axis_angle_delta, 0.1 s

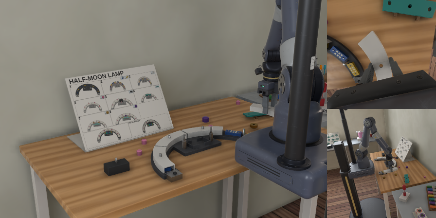R 335 -180 93, 0 0 -100, 14 -99 0, 43. Base. Camera -697 984 612, 80 -51 -32, -55 -84 -1

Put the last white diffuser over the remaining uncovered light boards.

position: -0.1 5.4 0.0; rotation: 0.13 0.00 0.99 5.5; gripper: 4.0
base: 0.0 0.0 0.0
